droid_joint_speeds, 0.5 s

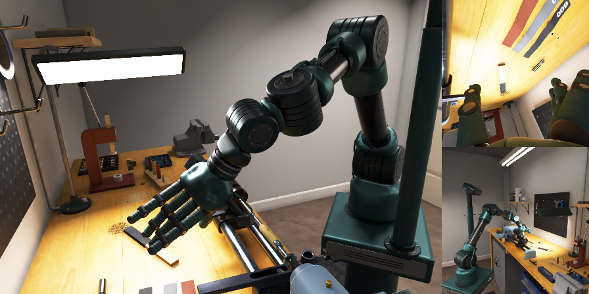R joints -74 31 86 34 35 -28, 356 613 111, 53 21 -82, 15 93 34, 126, tips 0 -76 145, 35 103 129, 12 74 147, -12 74 147, -35 103 129. Camera 35 1027 447, 45 -83 -32, -89 -46 -5

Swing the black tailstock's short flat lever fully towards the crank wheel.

[0.07, -0.04, 0.07, 0.02, -0.07, 0.19, 0.00, 0.000, -0.003, -0.001, 0.000, 0.000, 0.000, 0.000, 0.000, 0.000, 0.000, 0.000, 0.000, 0.000, 0.000, 0.000]
